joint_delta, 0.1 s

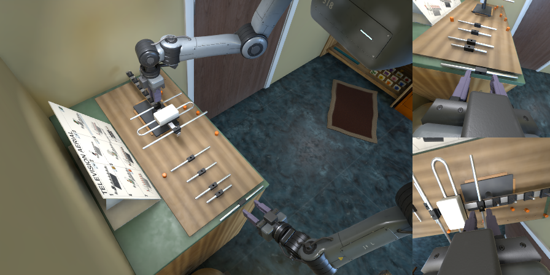R joints 14 2 12 82 -10 -96 -15, 507 -332 173, 0 0 -100, 21 -98 0, 24. L joints 7 34 -38 55 -50 28 -13, 339 189 36, 22 -86 -47, -97 -24 0, 46. Torso joints 653. Base. Camera 642 371 967, -25 -48 -84, -91 42 4

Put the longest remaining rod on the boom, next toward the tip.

L504492496492504498499500 B500500500
